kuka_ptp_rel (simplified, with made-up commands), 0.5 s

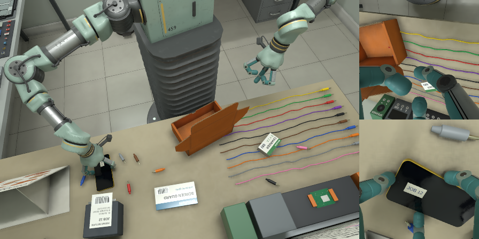R joints 68 80 -96 100 101 -74 50, 366 -507 17, 0 0 -100, 99 -12 0, 77, tips 0 -45 146, 41 23 147, -42 23 147. L joints 98 58 -98 130 120 -81 28, 382 185 205, 2 -31 -95, -41 87 -29, 9, tips 0 0 147, 17 -10 108, -17 -9 109. Torso joints 397. Base. Camera 814 -277 944, -47 14 -87, 40 91 -7

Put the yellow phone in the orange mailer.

R: PTP_REL {A1 0.17, A2 0.11, A3 0.12, A4 0.06, A5 0.24, A6 -0.34, A7 0.01}
R: GRIP(60.9)
